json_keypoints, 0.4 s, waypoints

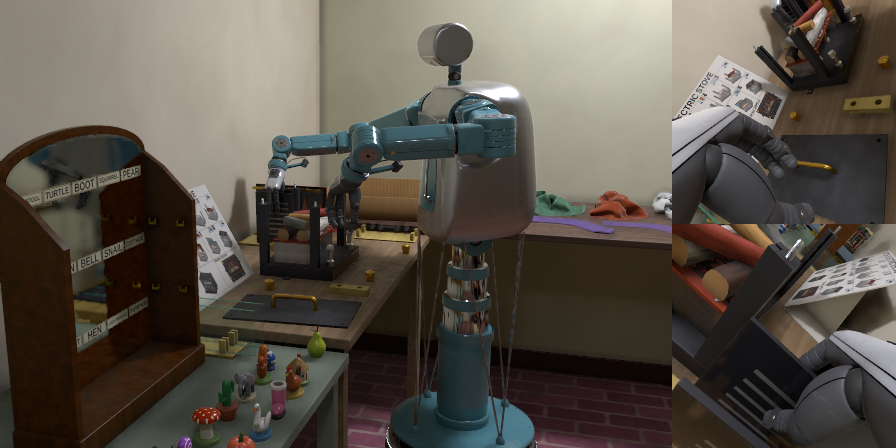R 569 -353 128, -1 -3 -100, 37 93 -3, 0, tips 15 39 124, 24 53 125, 6 54 125. L 422 441 253, 0 0 -100, -50 87 0, 34, tips 15 -22 124, 24 -71 125, 6 -71 125. Base. Camera 601 2173 644, -9 -97 -22, -100 9 0
{"right": {"points": [570.6, -349.4, 247.9, 565.6, -362.2, 128.3, 573.0, -343.6, 127.7], "thumb": [15.2, 39.0, 123.8], "index": [23.8, 53.3, 125.1], "middle": [5.9, 53.5, 125.0]}, "left": {"points": [421.4, 441.1, 373.4, 408.1, 464.5, 253.4, 435.0, 417.5, 253.5], "thumb": [15.3, -22.0, 124.0], "index": [23.6, -70.8, 125.1], "middle": [6.5, -71.4, 124.9]}, "base": [0.0, 0.0, 0.000]}

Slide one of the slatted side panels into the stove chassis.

{"right": {"points": [570.6, -349.3, 257.8, 565.7, -362.0, 138.1, 573.1, -343.5, 137.5], "thumb": [17.0, 54.2, 117.6], "index": [21.8, 45.3, 122.1], "middle": [5.9, 45.5, 121.0]}, "left": {"points": [421.3, 441.2, 373.5, 408.1, 464.4, 253.4, 434.8, 417.8, 253.5], "thumb": [14.9, -22.4, 124.1], "index": [24.0, -70.8, 125.1], "middle": [6.5, -71.4, 125.3]}, "base": [-0.1, -0.3, 0.000]}
